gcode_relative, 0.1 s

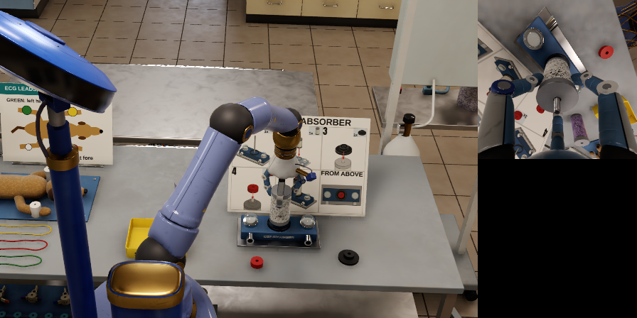R 470 -295 147, 0 0 -100, -37 93 0, 49, tips 0 -33 146, 27 17 146, -28 17 146. Base. Camera -1065 -146 1391, 81 -1 -59, 1 -100 3

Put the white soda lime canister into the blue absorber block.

G91 G1 X0.3 Y-0.1 Z-5.2 A0.0 B0.0 C0.0 S33.7
